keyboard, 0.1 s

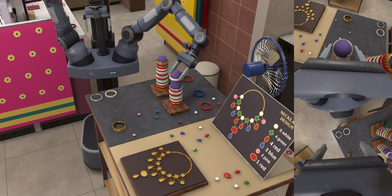R -281 690 1649, 0 100 0, 100 0 10, 110. L 135 878 1464, -60 69 -40, -56 0 83, 68. Base. Camera 1093, -1 57 82, 100 2 0

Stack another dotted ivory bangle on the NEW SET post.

L> a1 f16 s1 x3
